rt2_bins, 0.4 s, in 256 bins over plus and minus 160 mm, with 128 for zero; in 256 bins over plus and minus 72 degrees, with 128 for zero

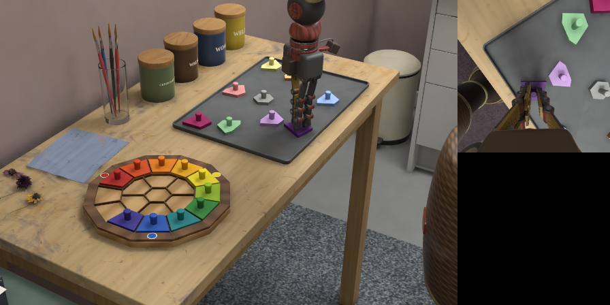R 495 -251 887, 1 0 -100, 68 -73 1, 12. Base. Camera 339 1233 1721, 18 -83 -53, -98 -21 0

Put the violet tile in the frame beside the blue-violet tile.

0 130 130 149 128 128 128 255 128 128 128
